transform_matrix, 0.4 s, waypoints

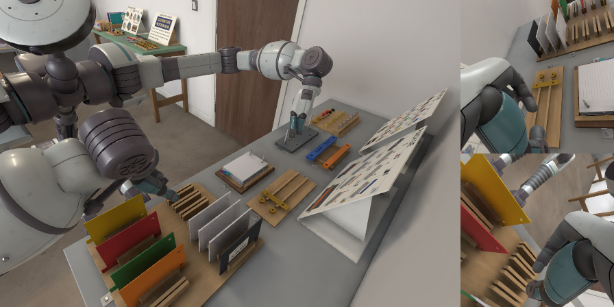R 608 11 153, 30 45 -84, -96 14 -26, 5, tips 21 40 153, 24 76 155, 9 55 93. L 713 488 161, 0 0 -100, -38 93 0, 12, tips 24 -35 133, 26 -81 135, 8 -54 93. Base. Camera 948 -196 584, -47 63 -62, 77 64 6
right matrix: -0.003 -0.955 0.296 0.608 -0.880 0.143 0.452 0.011 -0.474 -0.259 -0.841 0.153; gripper: 0.005; thumb: 0.021 0.040 0.153; index: 0.024 0.076 0.155; middle: 0.009 0.055 0.093
left matrix: -0.927 -0.376 0.004 0.713 -0.376 0.927 0.001 0.488 -0.004 0.000 -1.000 0.161; gripper: 0.012; thumb: 0.024 -0.035 0.133; index: 0.026 -0.081 0.135; middle: 0.008 -0.054 0.093
base: 0.000 0.000 0.000

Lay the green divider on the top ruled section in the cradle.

right matrix: -0.281 -0.959 0.032 0.649 -0.813 0.256 0.523 -0.143 -0.510 0.121 -0.851 0.155; gripper: 0.006; thumb: 0.022 0.040 0.153; middle: 0.009 0.054 0.093
left matrix: -0.927 -0.376 0.003 0.713 -0.376 0.927 0.002 0.488 -0.003 0.000 -1.000 0.161; middle: 0.008 -0.055 0.092
